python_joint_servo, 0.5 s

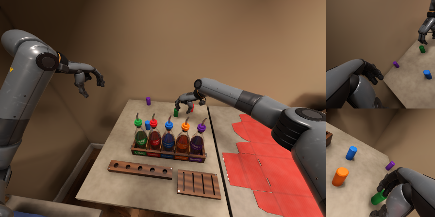R joints 78 35 -77 59 113 -46 -39, 710 -34 94, 2 6 -100, 40 92 6, 43, tips 17 17 124, 26 76 124, 6 77 125, -13 40 66. L joints 22 59 13 121 66 -95 15, 540 357 318, 6 -1 -100, -97 25 -6, 64, tips 16 -6 123, 27 -87 125, 6 -87 125, -13 -40 66. Torso joints 688. Base. Head 8 41. Camera 134 11 601, 75 10 -66, 13 -99 0
right.servo_j([1.358, 0.608, -1.348, 1.037, 1.975, -0.810, -0.675])
right.gripper.move(0.043)
right.move_thumb(0.017, 0.017, 0.124)
right.move_index(0.026, 0.076, 0.124)
right.move_middle(0.006, 0.077, 0.125)
right.move_ring(-0.013, 0.040, 0.066)
left.servo_j([0.377, 1.031, 0.228, 2.104, 1.149, -1.652, 0.259])
left.gripper.move(0.064)
left.move_thumb(0.016, -0.006, 0.123)
left.move_index(0.027, -0.087, 0.125)
left.move_middle(0.006, -0.087, 0.125)
left.move_ring(-0.013, -0.040, 0.066)
torso.move(0.688)
base.move(0.000, 0.000, 0.000)
head.move(0.131, 0.719)

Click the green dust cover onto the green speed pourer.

right.servo_j([1.450, 0.436, -1.470, 0.852, 1.891, -0.686, -0.359])
right.move_middle(0.006, 0.077, 0.124)
left.servo_j([0.377, 1.031, 0.228, 2.107, 1.148, -1.653, 0.261])
left.move_thumb(0.016, -0.007, 0.123)
left.move_ring(-0.013, -0.041, 0.066)
head.move(0.133, 0.720)
